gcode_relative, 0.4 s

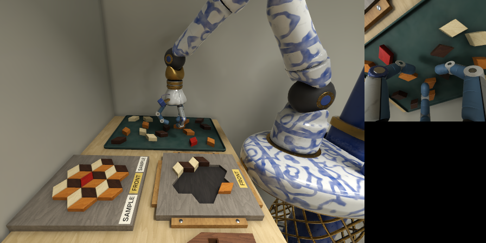R 462 -145 53, -2 1 -100, 52 -86 -2, 42, tips 0 -30 133, 25 15 133, -25 14 132. Base. Camera 462 467 338, -5 -91 -41, -100 3 5

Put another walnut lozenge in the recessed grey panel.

G91 G1 X23.3 Y-49.3 Z-14.9 A-0.1 B-0.7 C-0.5 S42.1
